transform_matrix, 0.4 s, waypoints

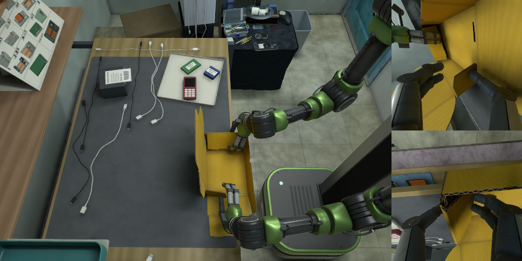R 493 -102 836, 35 4 -93, -3 100 3, 42, tips 0 -24 144, 12 37 144, -12 34 146. L 533 130 858, 17 -89 -42, 29 45 -84, 49, tips 0 34 145, 12 -32 146, -12 -32 146. Base. Camera 623 476 1890, 1 -51 -86, -100 -1 -1
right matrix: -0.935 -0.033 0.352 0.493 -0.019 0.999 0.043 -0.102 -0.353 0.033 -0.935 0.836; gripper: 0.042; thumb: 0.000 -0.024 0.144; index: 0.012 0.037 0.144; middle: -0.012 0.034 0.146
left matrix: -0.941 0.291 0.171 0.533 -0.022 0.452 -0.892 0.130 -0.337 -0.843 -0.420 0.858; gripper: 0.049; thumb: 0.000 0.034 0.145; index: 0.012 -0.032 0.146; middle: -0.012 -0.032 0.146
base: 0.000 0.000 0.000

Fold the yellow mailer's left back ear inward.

right matrix: -0.939 -0.019 0.344 0.495 -0.018 1.000 0.006 -0.108 -0.344 0.000 -0.939 0.822; gripper: 0.027; index: 0.012 0.029 0.145; middle: -0.012 0.025 0.146
left matrix: -0.933 0.304 0.191 0.554 -0.021 0.484 -0.875 0.068 -0.359 -0.820 -0.445 0.851; index: 0.012 -0.033 0.147
